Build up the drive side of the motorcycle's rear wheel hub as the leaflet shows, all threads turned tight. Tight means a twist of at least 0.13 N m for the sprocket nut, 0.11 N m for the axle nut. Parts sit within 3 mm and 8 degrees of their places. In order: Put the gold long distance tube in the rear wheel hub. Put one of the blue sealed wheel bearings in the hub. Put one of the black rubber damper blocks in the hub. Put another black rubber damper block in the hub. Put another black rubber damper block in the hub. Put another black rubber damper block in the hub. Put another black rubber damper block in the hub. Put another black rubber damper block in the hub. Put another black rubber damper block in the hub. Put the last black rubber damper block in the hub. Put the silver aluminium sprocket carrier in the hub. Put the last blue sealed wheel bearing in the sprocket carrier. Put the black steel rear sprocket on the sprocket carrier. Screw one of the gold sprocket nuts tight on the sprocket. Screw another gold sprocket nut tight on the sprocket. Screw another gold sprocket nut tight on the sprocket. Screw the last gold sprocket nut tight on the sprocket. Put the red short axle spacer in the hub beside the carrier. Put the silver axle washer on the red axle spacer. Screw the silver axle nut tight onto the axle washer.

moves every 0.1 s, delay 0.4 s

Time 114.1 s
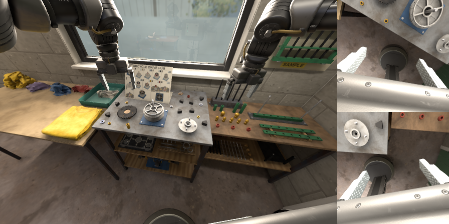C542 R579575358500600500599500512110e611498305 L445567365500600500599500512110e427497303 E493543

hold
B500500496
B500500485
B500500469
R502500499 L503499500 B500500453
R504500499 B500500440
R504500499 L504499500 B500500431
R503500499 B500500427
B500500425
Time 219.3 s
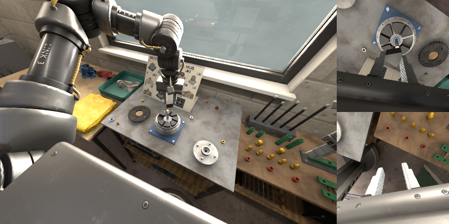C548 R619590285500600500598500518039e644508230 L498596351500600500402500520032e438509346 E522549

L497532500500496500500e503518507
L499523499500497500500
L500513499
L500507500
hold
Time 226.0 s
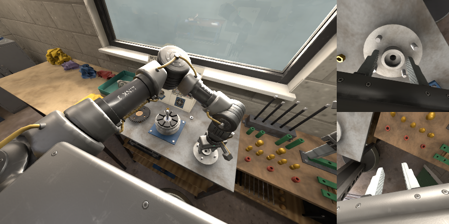C548 R619590284500600500598500518039e644508230 L549642308500600500401500487056e502543334 E522549

L500500500500500500490
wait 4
L500495500
L499490500
L497480502
L493472505500499500500
L488462510500498500500e483469507
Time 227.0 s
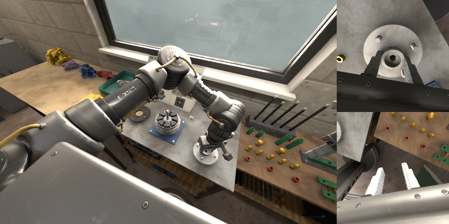C548 R619590284500600500598500518039e644508230 L549642308500600500401500487045e502543334 E522549

L482458515500497500500e476466510
L476457520500497500500e468465513
L470459524500497500500e462469515
L467462527500497500500e457471515
L465464529500497500500e455473513
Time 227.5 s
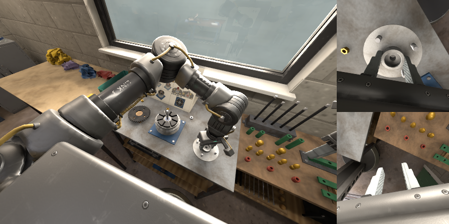C548 R619590284500600500598500518039e644508230 L545630311500600500401500485045e495531336 E522549

L464466531500496500500e453475511
L463466531500496500500e453476508
L463468530500497500500e453478506
L462468531500497500500e453477502
L462470531500496500500e456473496
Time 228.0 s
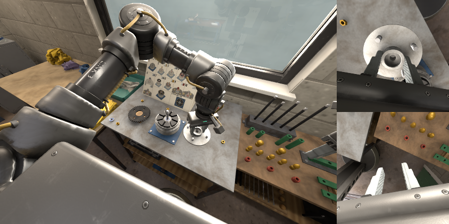C548 R619590284500600500598500518039e644508230 L529610325500600500402500479045e475518343 E522549

L463473531500496500500e458475494
L465484530501497500500e463486497
L468496527501497500500e469499501
L475510521e478509505
L482516515500498501500e486512506
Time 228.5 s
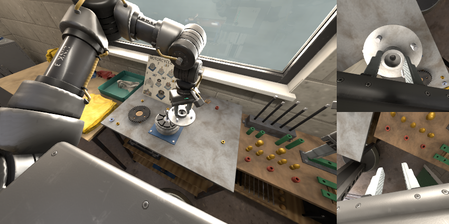C548 R619590284500600500598500518039e644508230 L511596340500600500404500473045e452506344 E522549

L490521508e495514507
L497521502e500514507
L500515500e502510505
L500507499e501504502
L500501499
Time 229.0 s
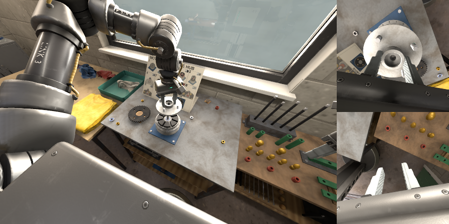C549 R619590284500600500598500518039e645508230 L500599350500600500405500470045e442509346 E522549

L500499499
hold
hold
L500500499
L500503499
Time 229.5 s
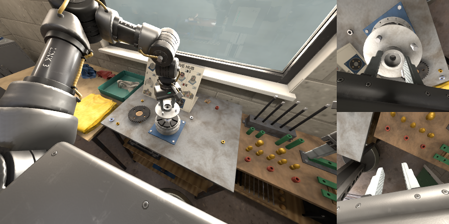C548 R619590284500600500598500518039e644508230 L499604350499600500405500470045e442512348 E522549

L500504499
L500504500
L500503500
L500503500
hold
hold
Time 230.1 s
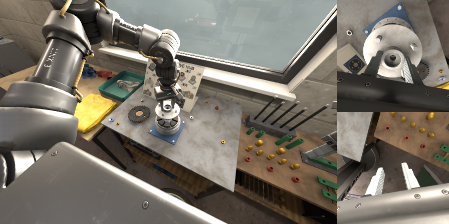C548 R619590284500600500598500518039e644508230 L499606350499600500405499470045e443513348 E522549

hold
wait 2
L500503499
L500509499
L499514499
L499515500
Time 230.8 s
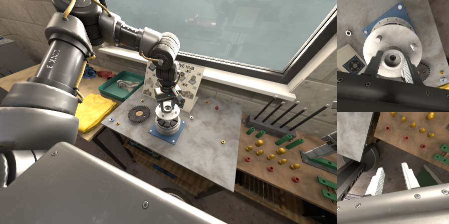C548 R619590284500600500598500518039e644508230 L499607350499600500405499470045e443514348 E522549

L500514500
L500513499
L500512499e502506502
L500510499e502505502
L500509499e502505502
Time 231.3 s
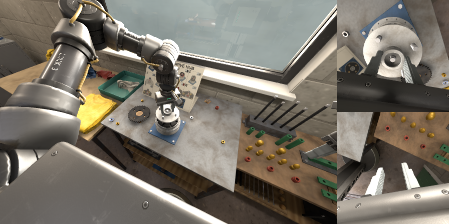C548 R619590284500600500598500518039e644508230 L499614350499600500405499470045e444519350 E522549

L500508500e501506502
L500507500e502504501
L500506500500500499515
L500503499
L499501499500500500500
